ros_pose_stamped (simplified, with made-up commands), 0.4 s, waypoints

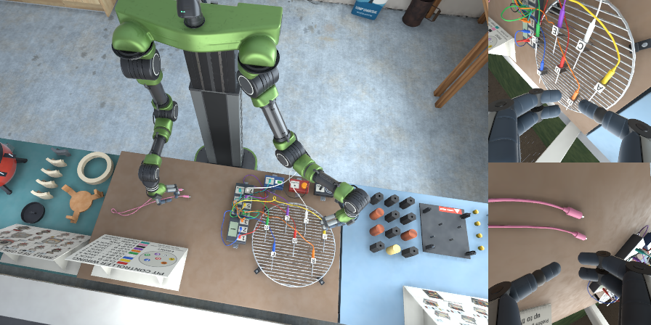R 424 -130 910, -3 55 -84, -60 66 45, 22, tips 0 -20 129, 12 19 131, -12 19 131. L 496 591 1048, 34 -50 -79, -24 77 -59, 22, tips 0 20 129, 12 -19 131, -12 -19 130. Base. Camera 838 286 2389, -40 -6 -91, -14 99 0
right_pose: {position: {x: 0.4241, y: -0.1304, z: 0.9103}, orientation: {x: -0.305, y: 0.909, z: 0.275, w: 0.078}}
right_gripper: {position: 0.0224}
right_thumb: {thumb_x: 0.0000, thumb_y: -0.0203, thumb_z: 0.1292}
right_index: {index_x: 0.0115, index_y: 0.0195, index_z: 0.1307}
right_middle: {middle_x: -0.0115, middle_y: 0.0189, middle_z: 0.1306}
left_pose: {position: {x: 0.4963, y: 0.5913, z: 1.0484}, orientation: {x: -0.168, y: 0.932, z: -0.294, w: 0.131}}
left_gripper: {position: 0.0221}
left_thumb: {thumb_x: 0.0000, thumb_y: 0.0201, thumb_z: 0.1292}
left_index: {index_x: 0.0115, index_y: -0.0191, index_z: 0.1308}
left_middle: {middle_x: -0.0115, middle_y: -0.0191, middle_z: 0.1303}
base: {forward: 0.0000, left: 0.0000, turn_left: 0.000}

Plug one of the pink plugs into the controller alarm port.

right_pose: {position: {x: 0.3939, y: -0.0993, z: 0.8985}, orientation: {x: -0.673, y: 0.732, z: 0.096, w: -0.043}}
right_gripper: {position: 0.0226}
right_thumb: {thumb_x: 0.0000, thumb_y: -0.0201, thumb_z: 0.1291}
right_index: {index_x: 0.0115, index_y: 0.0192, index_z: 0.1305}
right_middle: {middle_x: -0.0115, middle_y: 0.0191, middle_z: 0.1310}
left_pose: {position: {x: 0.4960, y: 0.5912, z: 1.0485}, orientation: {x: -0.168, y: 0.932, z: -0.294, w: 0.130}}
left_thumb: {thumb_x: 0.0000, thumb_y: 0.0201, thumb_z: 0.1293}
left_index: {index_x: 0.0115, index_y: -0.0197, index_z: 0.1304}
base: {forward: 0.0001, left: 0.0000, turn_left: 0.000}
